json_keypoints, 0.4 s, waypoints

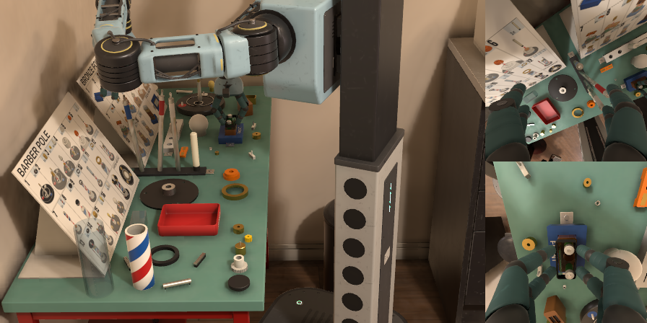R 373 -176 62, 0 0 -100, 91 40 0, 28, tips 19 -22 131, 19 22 131, -19 23 132, -19 -22 132. L 472 161 282, 0 0 -100, -10 -100 0, 112, tips 19 66 131, 19 -66 131, -19 -66 131, -19 66 131. Base. Camera -556 1457 906, 43 -77 -47, -89 -46 -5
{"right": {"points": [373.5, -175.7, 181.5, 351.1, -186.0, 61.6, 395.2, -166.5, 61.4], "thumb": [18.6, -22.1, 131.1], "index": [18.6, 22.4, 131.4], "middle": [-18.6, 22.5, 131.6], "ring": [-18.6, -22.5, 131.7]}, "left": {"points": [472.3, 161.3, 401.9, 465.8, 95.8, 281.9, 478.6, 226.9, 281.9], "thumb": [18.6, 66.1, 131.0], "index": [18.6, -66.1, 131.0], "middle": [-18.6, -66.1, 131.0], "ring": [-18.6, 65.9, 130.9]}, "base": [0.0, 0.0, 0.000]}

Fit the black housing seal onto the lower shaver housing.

{"right": {"points": [374.1, -175.4, 174.6, 358.7, -182.6, 54.7, 389.1, -169.2, 54.6], "thumb": [18.5, -19.3, 131.4], "index": [18.6, 18.9, 131.3], "middle": [-18.6, 19.8, 131.0], "ring": [-18.6, -20.6, 131.2]}, "left": {"points": [472.5, 161.6, 401.8, 465.9, 95.9, 281.9, 478.7, 227.0, 281.7], "index": [18.6, -66.2, 131.0], "ring": [-18.6, 65.8, 130.6]}}
